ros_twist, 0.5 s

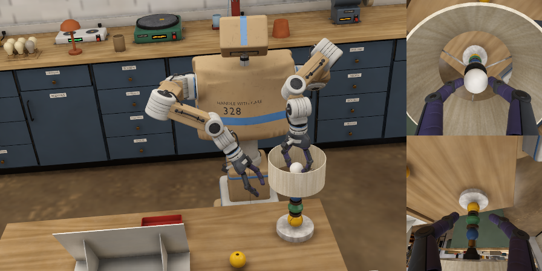R 380 5 173, 23 51 -83, -91 41 0, 56, tips 0 -37 146, 0 36 146. L 442 135 295, 1 0 -100, -71 -71 0, 43, tips 0 33 146, 0 -26 147. Base. Camera 1934 -184 1328, -86 0 -51, 4 100 -7

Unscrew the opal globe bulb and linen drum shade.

right_twist: {linear: {x: 0.000, y: 0.000, z: 0.000}, angular: {x: 0.00, y: 0.00, z: 0.00}}
right_gripper: {position: 0.056}
right_thumb: {thumb_x: 0.000, thumb_y: 0.000, thumb_z: 0.000}
right_index: {index_x: 0.000, index_y: 0.000, index_z: 0.000}
left_twist: {linear: {x: -0.001, y: 0.000, z: 0.000}, angular: {x: -0.01, y: 0.01, z: 2.06}}
left_gripper: {position: 0.025}
left_thumb: {thumb_x: 0.000, thumb_y: -0.018, thumb_z: -0.006}
left_index: {index_x: 0.000, index_y: 0.027, index_z: -0.011}
cmd_vel: {linear: {x: 0.000, y: 0.000}, angular: {z: 0.000}}
